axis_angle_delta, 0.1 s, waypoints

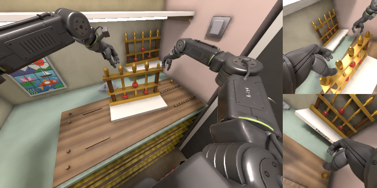R 621 -502 166, 0 4 -100, 100 -5 -1, 34, tips 12 16 104, 20 62 105, 6 62 105, -9 33 55, -19 34 49. L 572 -131 296, -14 -29 -95, -87 50 -2, 32, tips 13 -17 104, 19 -61 106, 5 -62 105, -8 -34 55, -18 -33 50. Base. Camera 129 -41 490, 66 -34 -67, -46 -89 0

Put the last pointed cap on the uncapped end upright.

right position: -0.6 -5.1 -5.0; rotation: -0.21 -0.03 -0.98 2.9; gripper: 3.4; thumb: 0.0 0.1 0.0; ring: 0.0 0.0 0.0; little: 0.1 0.0 -0.1
left position: 0.0 0.0 0.0; gripper: 3.2; thumb: 0.0 0.0 0.0; index: 0.0 0.0 0.0; middle: 0.0 0.0 0.0; ring: 0.0 0.0 0.0; little: 0.0 0.0 0.0
base: 0.0 0.0 0.0
